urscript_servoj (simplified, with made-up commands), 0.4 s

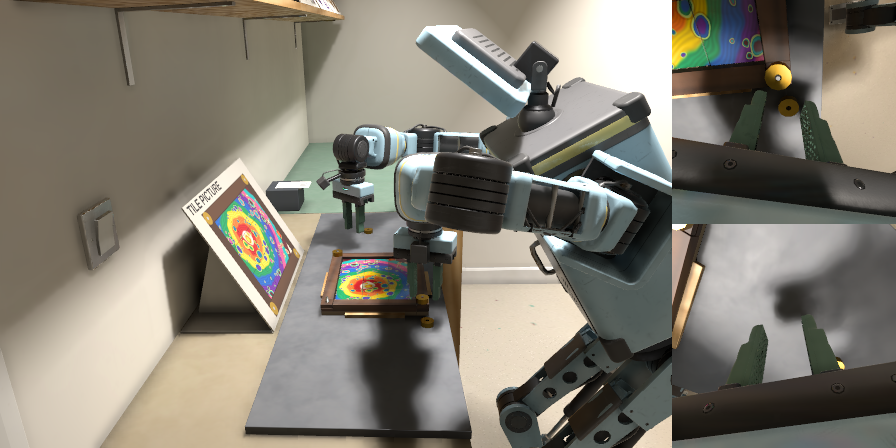R joints 114 46 -78 103 88 -98 11, 515 -233 73, 0 0 -100, 71 -70 0, 35. L joints 145 41 -111 135 -79 75 -20, 353 155 74, 0 0 -100, -95 32 0, 35. Torso joints 373. Base. Camera 410 1130 558, 11 -94 -33, -99 -9 -5
right: servoj([1.9915, 0.8001, -1.3674, 1.7951, 1.5387, -1.7155, 0.1933])
right: rq_move(174)
left: servoj([2.5236, 0.7237, -1.9317, 2.3582, -1.3785, 1.3031, -0.3428])
left: rq_move(174)
set_torso([0.373])
set_base([0.000, 0.000, 0.0000])

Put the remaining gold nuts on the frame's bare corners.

right: servoj([1.9736, 0.8911, -1.3522, 1.8358, 1.5422, -1.7142, -0.4922])
left: servoj([2.5675, 0.7296, -1.9873, 2.3667, -1.3701, 1.2666, 0.2924])
set_torso([0.375])
set_base([0.000, 0.000, 0.0003])
